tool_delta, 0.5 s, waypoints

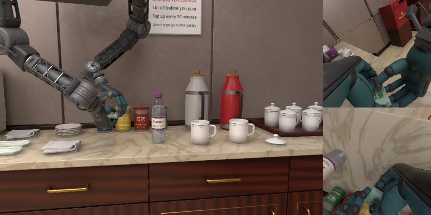R -205 182 1078, 27 0 96, 0 100 0, 20, tips 15 28 125, 23 63 127, 4 63 126, -13 63 122. L -211 174 1075, 1 99 -14, -96 5 27, 55, tips 15 -12 124, 21 -81 126, 4 -81 125, -13 -81 121. Base. Camera 317, 0 14 99, 100 0 0

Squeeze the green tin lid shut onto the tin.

R500493414500500500529t500487500i498516498m500515499r500515500 L493503551500500500485t500477496i499514498m500507499r500503500 B500500500
